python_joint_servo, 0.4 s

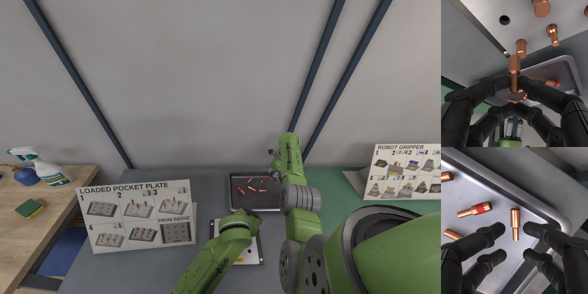R joints 30 17 58 17 38 -113 80, 539 -457 59, 0 2 -100, 29 -96 -2, 20, tips 18 -18 147, 18 18 146, -18 18 147, -18 -18 147. L joints -61 -19 45 94 26 -104 -46, 335 -208 133, 37 -45 -81, 75 66 -1, 4, tips 18 9 146, 18 -10 146, -18 -4 146, -18 6 145. Torso joints 781. Base. Camera 113 -24 774, 70 -19 -68, -27 -96 0
right.servo_j([0.524, 0.296, 1.010, 0.299, 0.666, -1.967, 1.396])
right.gripper.move(0.020)
right.move_thumb(0.018, -0.018, 0.147)
right.move_index(0.018, 0.018, 0.146)
right.move_middle(-0.018, 0.018, 0.147)
right.move_ring(-0.018, -0.018, 0.147)
left.servo_j([-1.072, -0.329, 0.788, 1.648, 0.451, -1.807, -0.810])
left.gripper.move(0.004)
left.move_thumb(0.018, 0.009, 0.146)
left.move_index(0.018, -0.010, 0.146)
left.move_middle(-0.018, -0.004, 0.146)
left.move_ring(-0.018, 0.006, 0.145)
torso.move(0.781)
base.move(0.000, 0.000, 0.000)

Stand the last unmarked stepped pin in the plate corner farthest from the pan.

right.servo_j([0.516, 0.294, 0.979, 0.310, 0.629, -1.929, 1.384])
left.servo_j([-1.141, -0.373, 0.709, 1.652, 0.345, -1.670, -0.813])
left.gripper.move(0.000)
left.move_thumb(0.018, -0.010, 0.136)
left.move_index(0.018, 0.017, 0.130)
left.move_middle(-0.018, 0.023, 0.129)
left.move_ring(-0.018, -0.021, 0.130)
